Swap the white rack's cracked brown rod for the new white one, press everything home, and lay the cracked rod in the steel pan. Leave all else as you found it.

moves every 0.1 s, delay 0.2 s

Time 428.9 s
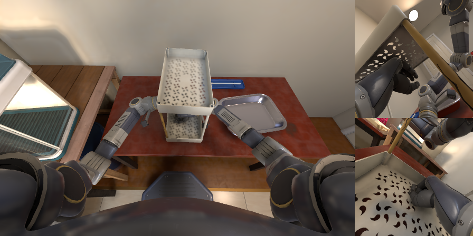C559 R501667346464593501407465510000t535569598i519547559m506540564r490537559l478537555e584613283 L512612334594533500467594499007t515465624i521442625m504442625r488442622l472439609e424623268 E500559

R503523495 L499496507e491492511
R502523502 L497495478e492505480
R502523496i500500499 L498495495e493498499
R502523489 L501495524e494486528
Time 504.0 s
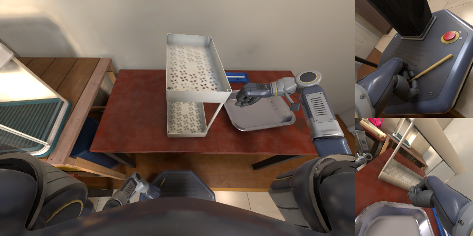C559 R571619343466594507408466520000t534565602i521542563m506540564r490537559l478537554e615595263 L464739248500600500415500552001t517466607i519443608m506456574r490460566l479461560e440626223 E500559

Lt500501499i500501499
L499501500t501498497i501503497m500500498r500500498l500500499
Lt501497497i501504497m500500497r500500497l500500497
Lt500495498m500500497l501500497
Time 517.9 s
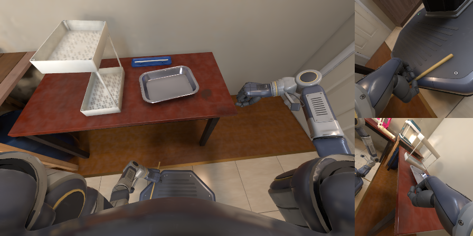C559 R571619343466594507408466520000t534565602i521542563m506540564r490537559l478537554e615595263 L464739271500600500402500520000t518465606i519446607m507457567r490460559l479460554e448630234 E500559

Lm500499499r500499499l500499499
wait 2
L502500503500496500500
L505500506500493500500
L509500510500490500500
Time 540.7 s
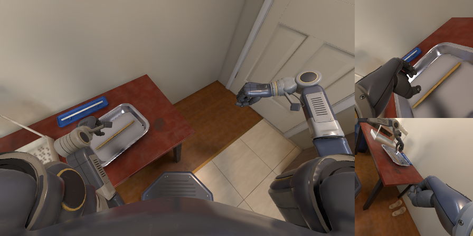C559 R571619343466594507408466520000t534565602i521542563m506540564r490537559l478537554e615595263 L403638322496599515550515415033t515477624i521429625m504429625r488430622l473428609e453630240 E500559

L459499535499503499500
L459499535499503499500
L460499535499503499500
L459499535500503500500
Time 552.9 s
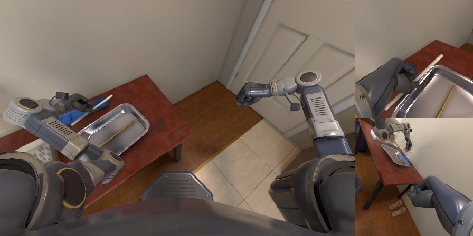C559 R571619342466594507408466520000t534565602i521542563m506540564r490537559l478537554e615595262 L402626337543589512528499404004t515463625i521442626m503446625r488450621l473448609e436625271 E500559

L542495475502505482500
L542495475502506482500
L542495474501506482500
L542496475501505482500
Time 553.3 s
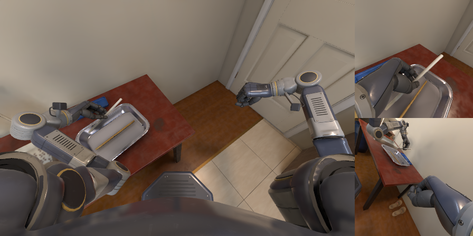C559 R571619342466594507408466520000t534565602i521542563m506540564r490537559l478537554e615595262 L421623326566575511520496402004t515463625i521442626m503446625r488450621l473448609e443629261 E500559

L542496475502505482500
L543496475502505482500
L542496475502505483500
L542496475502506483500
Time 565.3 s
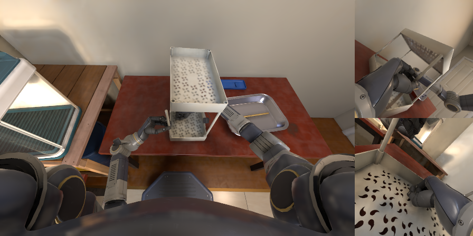C559 R502665351466594502406466507000t534565602i521542563m506540564r490537559l478537554e582611287 L490622315599488492495525403004t515463624i521442626m503446625r488450621l473448609e454626220 E500559

Rt498493505 L504502500499500504500
L504502500499500504500
L504502501499500503500
L503502501499500503500
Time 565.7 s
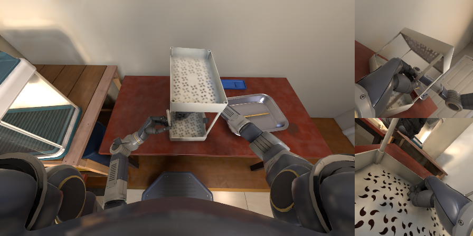C559 R502665351466594502406466507000t534565602i521542563m506540564r490537559l478537554e582611287 L492622315599492492494525403004t516463624i521442626m503446625r488449621l473448609e454626220 E500559

L502502500
hold
L501502500500500501500
hold
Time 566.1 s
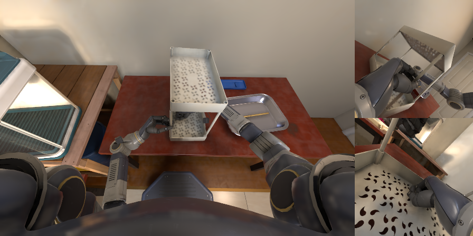C559 R502665351466594502406466507000t534565602i521542563m506540564r490537559l478537554e582611287 L493622315600495491493524403004t516463624i521442626m503446625r488449621l473448609e454626220 E500559

hold
hold
Rt498493505 L500501499
L500501498
L499500498501499500500
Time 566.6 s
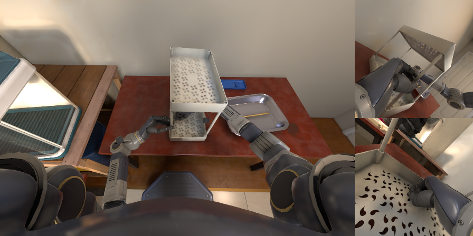C559 R502665351466594502406466507000t534566602i521542563m506540564r490537559l478537554e582611287 L493622315600496491493525403004t516463624i521442626m503446625r488449621l473448609e454626220 E500559

L499499499
L501499500500500501500
hold
L501499501499500501500
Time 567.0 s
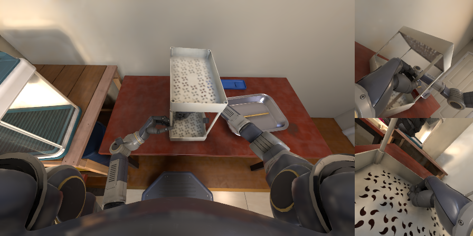C559 R502665351466594502406466507000t534566601i521542563m506540564r490537559l478537554e582611287 L493622315600497492493525404004t516463624i521442626m503446625r488449621l473448609e454625219 E500559

L501499501499500501500
L502500500499500501500
hold
Rt499494505 L500500499
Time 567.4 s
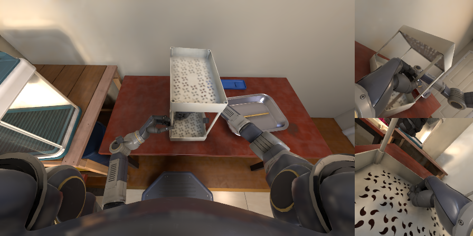C559 R502665351466594502406466507000t534566601i521542563m506540564r490537559l478537554e583611287 L494622315600498492493524403004t516463624i521442626m503446625r488449621l473448609e454625219 E500559

L498499499501500499500
hold
hold
hold
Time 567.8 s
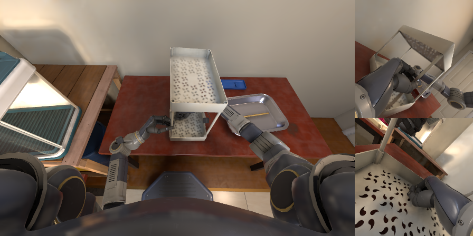C559 R502665351466594502406466507000t534566601i521542563m506540564r490537559l478537554e582611287 L493621315600497492493525403004t516463624i521442626m503446625r488449621l473448609e454625219 E500559

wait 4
Rt498494504 L499499499500500499500
L498499500
L499500500
Rt498494505 L500499500
L501499500499500501500
hold
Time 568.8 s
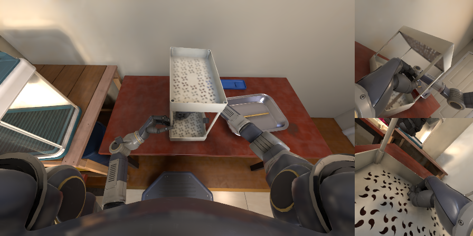C559 R502665351466594502406466507000t534566600i521542563m506540564r490537559l478537554e582611287 L493621315600497492493525403004t516463624i521442626m503446625r488449621l473448609e454625219 E500559

Rt498495505 L500499500500500500500
hold
hold
hold
hold
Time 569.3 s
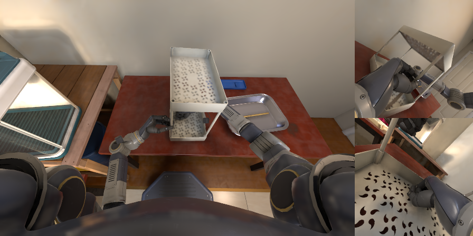C559 R502665351466594502406466507000t534566601i521542563m506540564r490537559l478537554e583611287 L493621315600497492493524403004t515463625i520442626m503446625r488449621l473448609e454625219 E500559

hold
hold
hold
hold
L501499500
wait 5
Rt498496504
hold
hold
R500499499 L500500500
R500491499 L499500500
R503480499e510494500
R508471498t501502499e515492499
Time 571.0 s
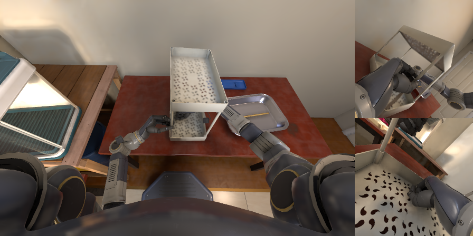C559 R502664350466594502406466507000t533564603i521542563m506540564r490537559l478537554e583611287 L493621315600497492493524403004t515463625i520442626m503446625r488449621l473448609e454625219 E500559

R519465498t502503498e519491496
R530464498e522490492
R541475499t501502498e522492488
R549489498e519495486
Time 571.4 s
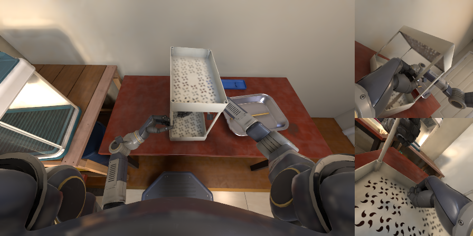C559 R508652350466594503406466506000t534564603i521542563m506540564r490537559l478537554e591607285 L493621315600497492493524403004t515463625i520442626m503446625r488449621l473448609e454625218 E500559

R553495499e517495485
R554496499e516494487
R554497499e515493490
R553495499e514491492
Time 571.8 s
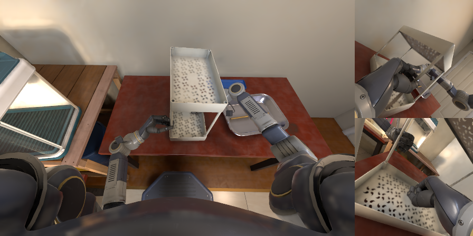C559 R530647350466594503406466507000t535565602i521542563m506540564r490537559l478537554e599605278 L493621315600497492493524403004t515463625i520442626m503446625r488449621l473448609e454625218 E500559

R548485498500500500500e515488493
R541472497
R528460495
R515451494499501500500
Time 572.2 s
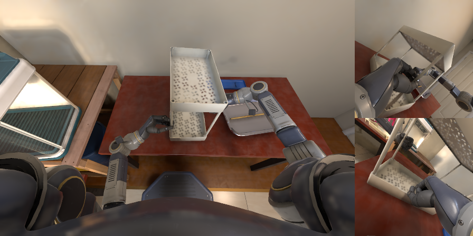C559 R552642349465594503406465507000t535565602i521542563m506540564r490537559l478537554e606601274 L493621315600497492493524403004t515463625i520442626m503446625r488449621l473448609e453625218 E500559

R507447494e515481498
R505446494500501499500e515478500
R505446494e513478501
R505446493500501500500e511479502
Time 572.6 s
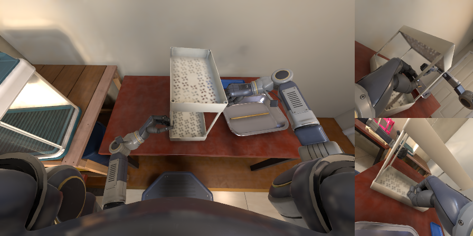C559 R559620347466594503406466508000t535565602i521542563m506540564r490537559l478537554e612593273 L493621315600497492493524403004t515463625i520442626m503446625r488449621l473448609e453625219 E500559

R504446493e510478503
R504446494500501501500e510474505
R503446494e509473505
R500448493499501500500e507473506
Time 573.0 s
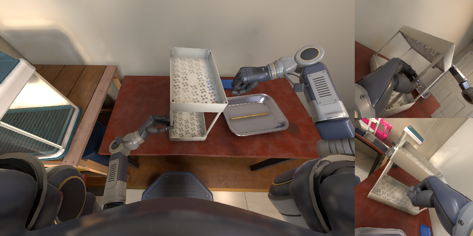C559 R561597345466594504406466509000t535565602i521542563m506540564r490537559l478537554e617582274 L493621315600497492493524403004t515463625i520442626m503446625r488449621l473448609e453625219 E500559

R487454491
R471463488500501500500
R458480488e498494508
R450496488e496499509
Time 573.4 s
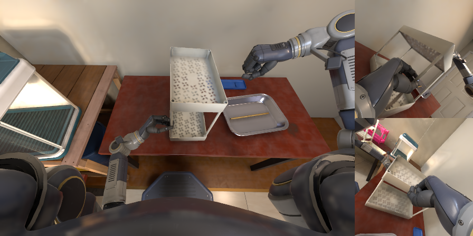C559 R558576342466594504407466511000t535565602i521542563m506540564r490537559l478537554e619573277 L493621315600497492493524403004t515463625i520442626m503446625r488449621l473448609e453625219 E500559

R447504488e493502512
R446506489e491504514
R446507489e490502516
R448509489e490500517
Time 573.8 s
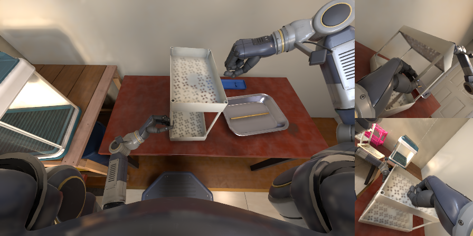C559 R537574337467594504406466511000t535565602i521542563m506540564r490537559l478537554e617573282 L493621315600497492493524403004t515463625i520442626m503446625r488449621l473448609e453625219 E500559

R455514490e490502515
R464521492
R479527495
R492530498
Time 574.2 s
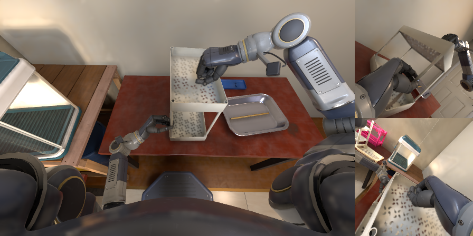C559 R516579332467594504406466511000t535565602i521542563m506540564r490537559l478537554e612574288 L493621315600497492493524403004t515463625i520442626m503446625r488449621l473448609e454625219 E500559

R499530499e499519491
R500528499e499516491
R499521499e499513493
R498513499e499506497
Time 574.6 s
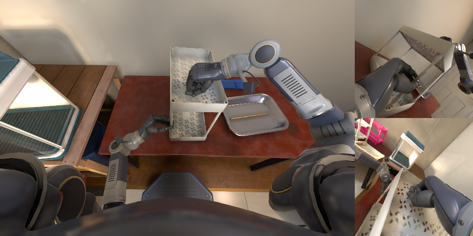C559 R513592332466594504407466511000t535565602i521542563m506540564r490537559l478537554e611582286 L493621315600497492493524403004t515463625i520442626m503446625r488449621l473448609e454625219 E500559

R498510499
R498511499t499498502
R498513499
R497515499t499495504
